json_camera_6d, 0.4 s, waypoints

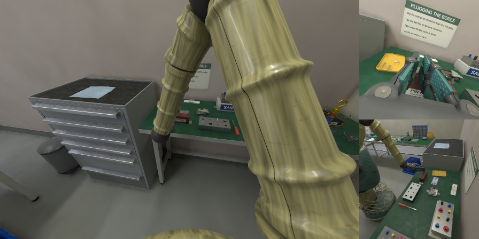R -45 -59 734, 18 -54 82, 98 10 -14, 10. Base. Camera 466, 0 -82 -57
{"arm": {"position": [-0.045, -0.059, 0.734], "rotation": [0.009, -0.836, -0.549, 0.984, 0.104, -0.143], "gripper": 0.010}, "base": [0.000, 0.000, 0.000]}

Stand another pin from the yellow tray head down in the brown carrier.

{"arm": {"position": [-0.056, -0.103, 0.729], "rotation": [0.354, -0.899, -0.259, 0.920, 0.385, -0.079], "gripper": 0.026}, "base": [0.000, 0.000, 0.000]}
